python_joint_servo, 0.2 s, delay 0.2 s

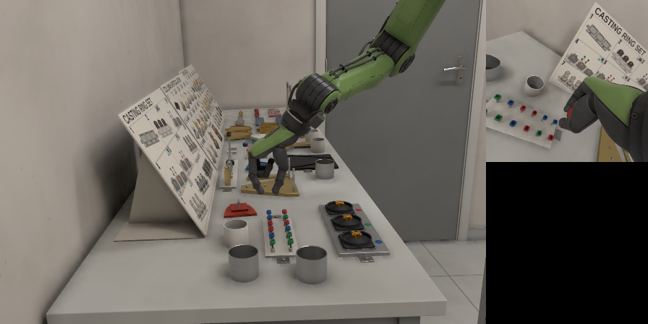R joints -16 34 99 -62 64, 382 -420 83, 0 0 -100, 67 -74 0, 7, tips 15 31 124, 16 62 125, 6 43 74, -10 40 66. Torso joints 928. Base. Camera 985 229 406, -61 -74 -28, -76 65 -4
arm.servo_j([-0.271, 0.595, 1.726, -1.083, 1.111])
arm.gripper.move(0.007)
arm.move_thumb(0.015, 0.031, 0.124)
arm.move_index(0.016, 0.062, 0.125)
arm.move_middle(0.006, 0.043, 0.074)
arm.move_ring(-0.010, 0.040, 0.066)
torso.move(0.928)
base.move(0.000, 0.000, 0.000)

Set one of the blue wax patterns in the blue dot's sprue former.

arm.servo_j([-0.227, 0.520, 1.618, -0.938, 0.940])
arm.move_thumb(0.015, 0.032, 0.124)
arm.move_index(0.015, 0.063, 0.125)
